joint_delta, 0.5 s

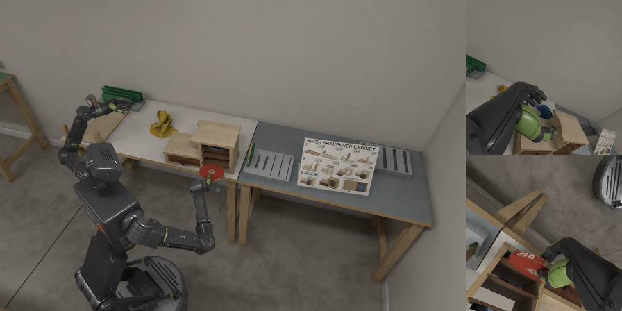R joints 45 29 -55 104 -144 62 27, 577 -34 97, 83 55 -11, -11 -3 -99, 7, tips 15 36 124, 23 57 125, 7 57 124, -10 43 55, -22 42 51. L joints -7 69 62 123 83 -69 90, 400 409 459, 67 -69 -26, -72 -70 -1, 60, tips 15 -10 124, 21 -85 126, 4 -84 126, -13 -85 122, -28 -87 109. Torso joints 460. Base. Camera -197 -984 1528, 50 49 -71, 71 -71 1

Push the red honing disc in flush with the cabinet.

R490482496471459460498493t502518493i498490496m499492497r500500500l500500500 L500500500499500500499501t500500500m500499500r500500500l500500500 B500500500
